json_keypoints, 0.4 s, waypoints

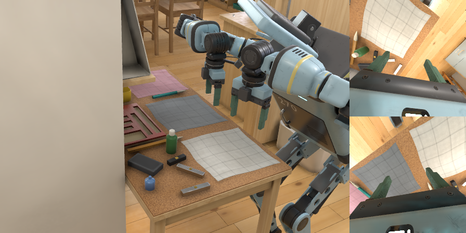R 395 -176 129, -1 1 -100, 33 94 1, 93. L 470 101 196, -1 -1 -100, -25 97 -1, 93. Base. Camera 1223 871 796, -47 -73 -50, -86 51 4
{"right": {"points": [396.1, -177.4, 248.5, 376.2, -229.0, 128.1, 413.8, -122.9, 129.0]}, "left": {"points": [470.5, 101.5, 316.5, 455.7, 155.1, 196.1, 483.8, 46.2, 196.8]}, "base": [0.0, 0.0, 0.000]}

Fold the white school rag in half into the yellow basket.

{"right": {"points": [404.7, -162.8, 228.7, 370.6, -200.9, 108.2, 436.1, -119.4, 109.3]}, "left": {"points": [466.1, 104.8, 281.1, 438.4, 147.7, 160.6, 489.2, 56.4, 161.7]}}
